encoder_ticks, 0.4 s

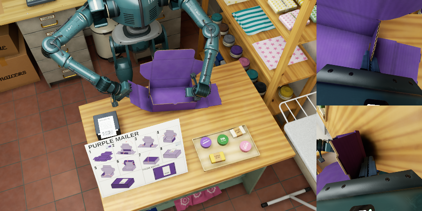R joints 95 55 -121 105 131 -31 26, 451 -132 954, 11 70 -71, -10 -70 -71, 1. L joints 82 18 -109 51 116 -96 -161, 481 169 899, -54 -2 -84, 15 98 -12, 3. Torso joints 453. Base. Camera 1464 -265 2442, -52 13 -84, 29 96 -3
3130,2669,673,3242,3538,1699,2345,1,2984,2256,804,2630,3371,959,221,3,453,0,0,2048

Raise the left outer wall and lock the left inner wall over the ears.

3071,2601,741,3133,3627,1551,2272,36,2985,2222,782,2615,3343,944,265,0,453,0,0,2048
